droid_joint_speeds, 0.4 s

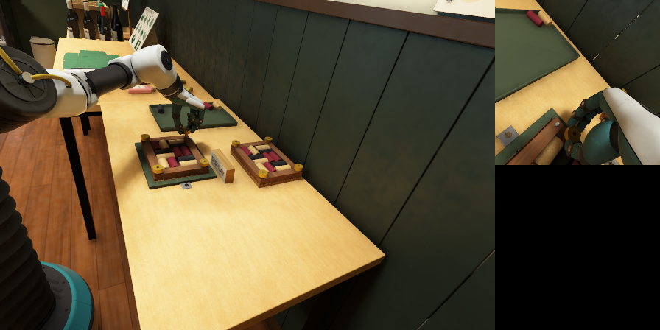R joints -5 32 95 7 -60 42, 417 -462 70, 0 0 -100, 84 -55 0, 17, tips 15 29 124, 24 61 126, 6 61 125, -10 40 64, -21 39 57. Torso joints 442. Base. Camera -270 -738 430, 84 9 -53, 20 -97 15

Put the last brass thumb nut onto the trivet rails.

[-0.02, 0.35, -0.03, 1.12, 0.36, -1.35, 0.98, 0.000, 0.003, -0.001, 0.000, -0.003, -0.001, 0.000, 0.000, 0.000, 0.000, 0.000, -0.010, -0.001, 0.000, -0.006, 0.000, 0.000, 0.000, 0.000]
